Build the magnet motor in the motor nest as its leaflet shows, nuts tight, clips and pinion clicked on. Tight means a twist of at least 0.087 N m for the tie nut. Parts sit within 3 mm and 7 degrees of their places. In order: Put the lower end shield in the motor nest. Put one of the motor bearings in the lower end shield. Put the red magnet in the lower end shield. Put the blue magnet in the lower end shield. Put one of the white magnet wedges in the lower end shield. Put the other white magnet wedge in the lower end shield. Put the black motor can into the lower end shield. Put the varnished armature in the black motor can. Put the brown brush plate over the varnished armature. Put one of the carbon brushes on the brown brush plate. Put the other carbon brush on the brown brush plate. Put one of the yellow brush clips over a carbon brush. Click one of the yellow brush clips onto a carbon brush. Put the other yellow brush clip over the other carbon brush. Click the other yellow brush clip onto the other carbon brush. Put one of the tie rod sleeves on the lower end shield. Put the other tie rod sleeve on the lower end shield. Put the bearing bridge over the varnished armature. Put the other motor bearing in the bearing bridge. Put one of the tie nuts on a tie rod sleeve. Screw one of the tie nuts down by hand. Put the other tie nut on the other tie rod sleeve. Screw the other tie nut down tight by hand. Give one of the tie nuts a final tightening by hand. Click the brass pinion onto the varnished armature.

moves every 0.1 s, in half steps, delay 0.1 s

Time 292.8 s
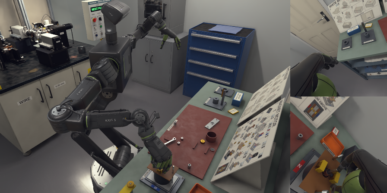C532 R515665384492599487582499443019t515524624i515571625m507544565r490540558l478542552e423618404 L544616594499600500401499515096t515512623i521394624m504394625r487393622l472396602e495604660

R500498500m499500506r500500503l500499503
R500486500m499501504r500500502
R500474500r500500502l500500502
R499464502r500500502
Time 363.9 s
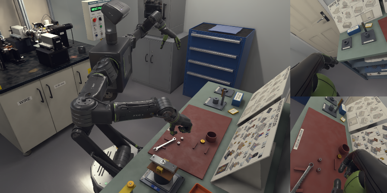C532 R541660430501600501583499556006t517532606i518562608m507543574r490540566l479539559e447605397 L544616594499600500401499515096t515512623i521394624m504394625r487393622l472396602e495604660

R541544578501460498500
R533552566501466498500e588492513
R521556543501478498500e564500512
R508550523501490498500e536506508
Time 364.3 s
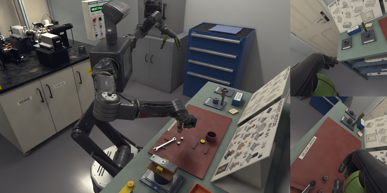C532 R549671445501600501565499576006t517532606i518562608m507543574r490540566l479539559e467601398 L545616594499600500401499515096t515512623i521394624m504394625r487393622l472396602e495604660

R501530507 Le500502500
R497508501
hold
hold
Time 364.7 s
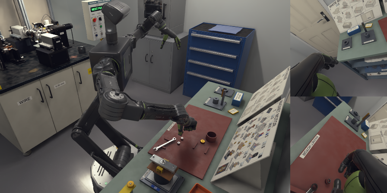C532 R550676447502600501563498578006t517532606i518562608m507543574r490540566l479539559e472601400 L544616594499600500401499515096t515512623i521394624m504394625r487393622l472396602e495604660

hold
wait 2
R496498498
hold
hold
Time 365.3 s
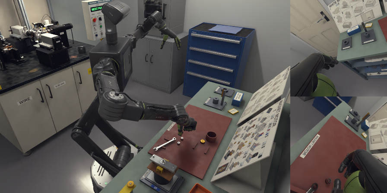C532 R550676447501600501563498578006t517532606i518562608m507543574r490540566l479539559e472602400 L545616594499600500401499515096t515512623i521394624m504394625r487393622l472396602e495604660

hold
R498514499500498500500
R498532499
R498540499500498500500
R500538500
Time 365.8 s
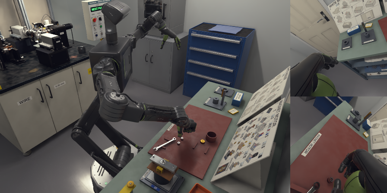C532 R550680447501600501562498578006t517532606i518562608m507543574r490540566l479539559e473603400 L545616594499600500401499515096t515512623i521394624m504394625r487393622l472396602e495604660

R499528502
R497516501
R498506499
hold
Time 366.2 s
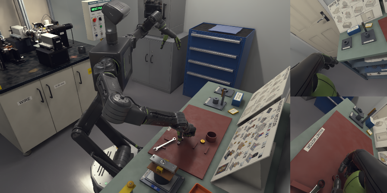C532 R550687447501600501562498578006t517532606i518562608m507543574r490540566l479539559e475605400 L545616594499600500401499515096t515512623i521394624m504394625r487393622l472396602e495604660

hold
R497498501
Rt500505500i500495500
hold
Ri501495500
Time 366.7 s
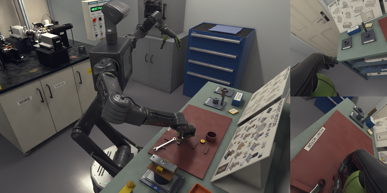C532 R550687446501600501562498578003t517534607i518560608m507543574r490540566l479539559e475605400 L545616594499600500401499515096t515512623i521394624m504394625r487393622l472396602e495604660

Ri501495500
Rt500496500i501495500
Rt500498499i500499499
Rt501502498i500498498m500500498r500500498l500500499
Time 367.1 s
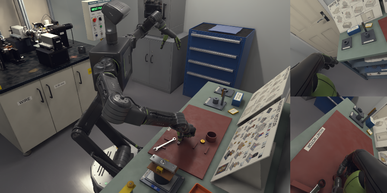C532 R550687446501600501562498578000t517534607i519555609m507543574r490540566l479539559e475605400 L545616594499600500401499515096t515512623i521394624m504394625r487393622l472396602e495604660

Ri500498497m500500497r500500497l500500497
Rt501505498i501496498m500500497
Rm500500497r500500497l501500497
Rm500500497r500500497
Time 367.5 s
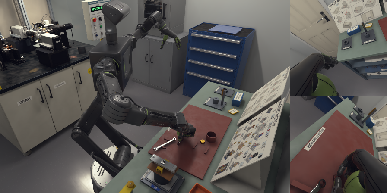C532 R550687446501600501562498578000t518535606i519555607m507543571r490540563l479539557e475605400 L545616594499600500401499515096t515512623i521394624m504394625r487393622l472396602e495604660

R498494499i500495498m500500497l501501498
R498488499m500500497r500500497l500501498
R497484501
R497484501i501496498m500500497r500501497l500500498
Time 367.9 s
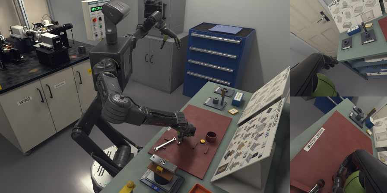C532 R550686446501600501562498578000t518535606i519555608m507543568r490540560l479540554e475605400 L545616594499600500401499515096t515512623i521394624m504394625r487393622l472396602e495604660

R498488499t500502499i501497498l500501499
Rm500501499r500502500
Rm500501501l500500501
Ri500498499m500500502r500500502
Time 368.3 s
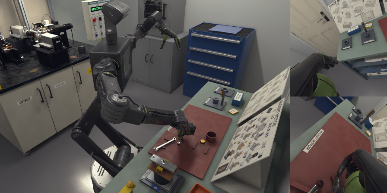C532 R550684446501600501562498578000t518534606i519555608m507544565r490541558l479541553e474605400 L545616594499600500401499515096t515512623i521394624m504394625r487393622l472396602e495604660

R498494499
R497474497500498500500
R494450489500494500500
R487438469500486500500
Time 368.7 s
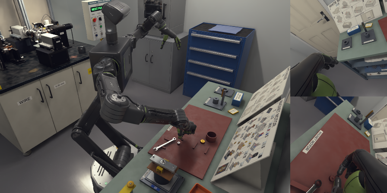C532 R550680446501600501561498579000t518534606i519555608m507544567r490541560l478540554e473604400 L545616594499600500401499515096t515512623i521394624m504394625r487393622l472396602e495604660

R480436444500478500500
R474444426499470502500
R471452419499464502500t500503499i501497499l500500501
R469460413500462500500i501497498r499501499e487492499
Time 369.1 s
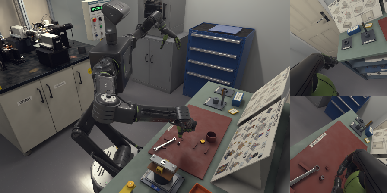C532 R546668433501600501546499589000t518535606i519555608m507544567r490541560l478540554e466603398 L544616594499600500401499515096t515512623i521394624m504394625r487393622l472396602e495604660

R470462412500464500500t500504498i501496498m500501499l500501499
R470462412499464502500m500501498r500501498
R470464412499462502500t500505498m500500497r500501498l501501498
R470464412499462502500i501495497m500500497r500501498l500501498
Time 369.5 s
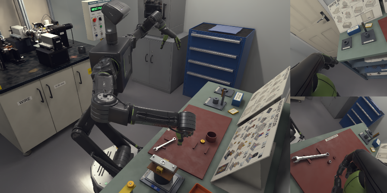C532 R539660414502600501520498598000t518535606i519555608m507545566r490542558l478541553e465602398 L544616594499600500401499515096t515512623i521394624m504394625r487393622l472396602e495604660

R470464412499462502500r500501498
R470464412499462502500e539484510
R469470413497462501500
R474490418497464501500
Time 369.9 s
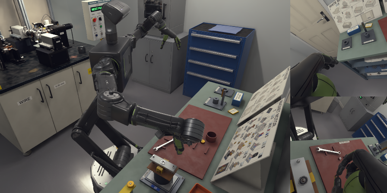C532 R533653395503600502492499600000t518535607i520555608m507544563r490543556l478542551e470600399 L545616594499600500401499515096t515512623i521394624m504394625r487393622l472396602e494603660

R475512429497470503500
R482530454497480503500
R491536481
R495524496499496502500
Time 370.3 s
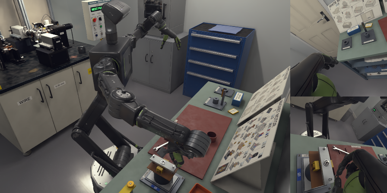C532 R529657382502600501474500597000t518535607i520555608m507544563r490543556l478542551e480601402 L545616593499600500401499515096t515512623i521394624m504394625r487393622l472396602e494603660

R498508499
R499500502498500499500
hold
hold
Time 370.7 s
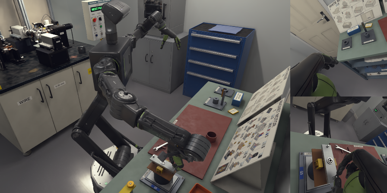C532 R529659382502600500474500596000t518535607i520555608m507544563r490543556l478542551e481603402 L544616594499600500401499515096t515512623i521394624m504394625r487393622l472396602e494603660

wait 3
R498496504
hold
R499498502
hold
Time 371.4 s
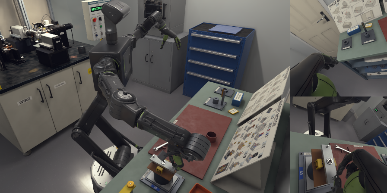C532 R529659382502600500474500596000t518535607i520555608m507544563r490543556l478542551e480602402 L545616594499600500401499515096t515512623i521394624m504394625r487393622l472396602e494603660

hold
R499500502
hold
hold
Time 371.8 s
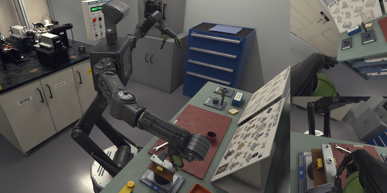C532 R529659382502600500474500597000t518535607i520555608m507544563r490543556l478542551e481603402 L545616593499600500401499515096t515512623i521394624m504394625r487393622l472396602e494603660

R497498501
R497498501502500501500
hold
R499498502500500500500
hold
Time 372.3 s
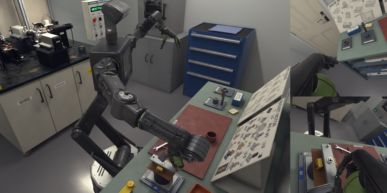C532 R529660382502600501474499597000t518535607i520555608m507544563r490543556l478542551e482603403 L544616593499600500401499515096t515512623i521394624m504394625r487393622l472396602e494603660

R497504501
R497508503
hold
Rt501506497i500495498m500501499
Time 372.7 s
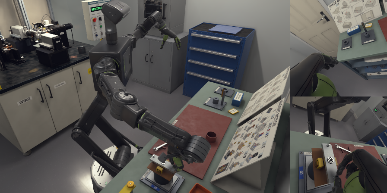C532 R529661382502600501474500597000t518535607i520555608m507544563r490543556l478542551e481603402 L544616594499600500401499515096t515512623i521394624m504394625r487393622l472396602e494603660

hold
hold
R498500499498544499500
R498504499498586499500e419498475
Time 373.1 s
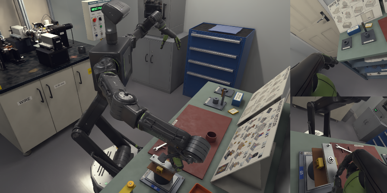C532 R529661382502600500477500597000t518535607i519555608m507545562r490543556l478542551e481603402 L545616594499600500401499515096t515512623i521394624m504394625r487393622l472396602e494603660

R494502498501604498500
R496500498501606498500
R496500498501606498500
R496502498501606498500
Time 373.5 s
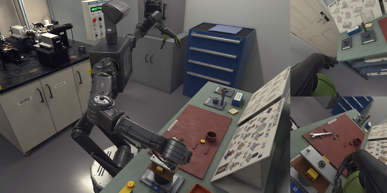C532 R530662381502600500550499586000t517535606i519555609m507545562r490543556l478542551e461604397 L544616593499600500401499515096t515512623i521394624m504394625r487393622l472396602e494603660

R494502498500604500500
R494500500500602500500e408522512
R494500500501594498500
R495500502501586498500
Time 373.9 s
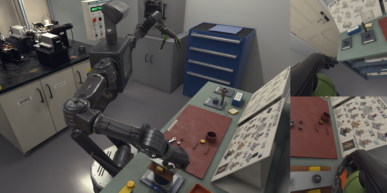C532 R529662380501600500596499529000t517535606i519555608m507545562r490543556l478542551e440607398 L544616594499600500401499515096t515512623i521394624m504394625r487393622l472396602e494603660

R495500502501582498500e459508511
R495500502500580500500 Le497498501
R495500502500578500500e487502505
R495502502498580499500
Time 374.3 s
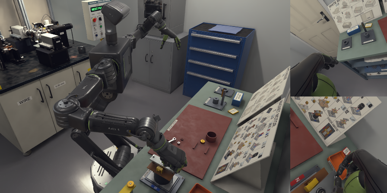C532 R528662380501600501595499470000t517535606i519555609m507545562r490543556l478542551e431609400 L544616593499600500401499515096t515512623i521394624m504394625r487393622l472396602e495604660

R497502503498584499500
R496502505500590500500
R496502505500598500500
R496502505499602502500
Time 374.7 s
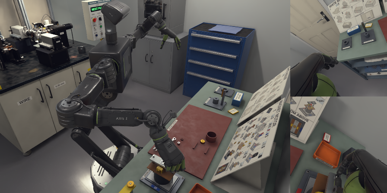C532 R527662380502600502559500420000t518536606i519556609m507545562r490543556l478542551e434608399 L544616594499600500401499515096t515512623i521394624m504394625r487393622l472396602e495604660

R498502506499604502500
R498502506499606502500e598486493
R498502504499606502500
R498502504501606503500e597484506 Le497498501
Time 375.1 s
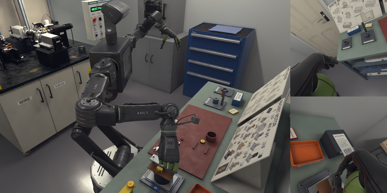C532 R527662381503600501487502401000t518535606i519555609m507545562r490543556l478542551e451606397 L544616594499600500401499515096t515512623i521394624m504394625r487393622l472396602e494603660

R500502504502606501500
R500502504499606502500
R502502505499606502500e577500519 Le500502500
R502502505502606501500
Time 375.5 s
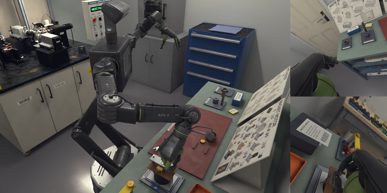C532 R527663382503600501421503439000t517535606i519555608m507545562r490543556l478542551e470604399 L544616594499600500401499515096t515512623i521394624m504394625r487393622l472396602e494603660

R503502503502606501500
R503502503499592502500
R501502503499554502500t501505499i500494497
R500502500500518500500
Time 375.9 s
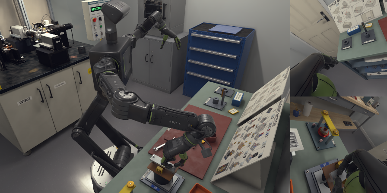C532 R528663382502600501400502504000t518535606i519555608m507545562r490543556l478542551e482603403 L544616594499600500401499515096t515512623i521394624m504394625r487393622l472396602e494603660

hold
hold
R499502502t501503499i501496498e504496502
Rt500501500i500499500e501490503
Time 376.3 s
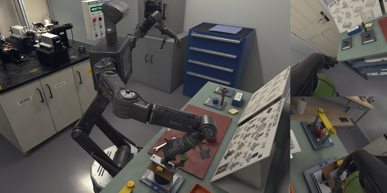C532 R528663382502600501400502508000t518535607i519555608m507545562r490543556l478542551e483602403 L544616594499600500401499515096t515512623i521394624m504394625r487393622l472396602e494603660

Rt500498500i500502500
R499502502500492500500t500496501i500504500
R499502502500456500500t500494501i499505500e489488495
R496498498500418500500t500498500
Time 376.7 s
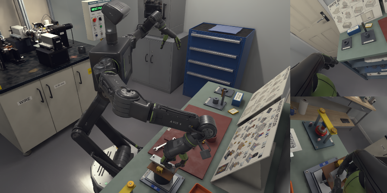C532 R528664383502600501400502501004t518533607i519558608m507545562r490543556l478542551e483601403 L545616593499600500401499515096t515512623i521394624m504394625r487393622l472396602e495604660

R494494498500400500500i499504500m500499503r500499502l500499501
R494494498500398500500m500499505l500500503
R496496498500398500500m500499506r500497504l501498505
R496498498500398500500m499500506r500498507l501499503
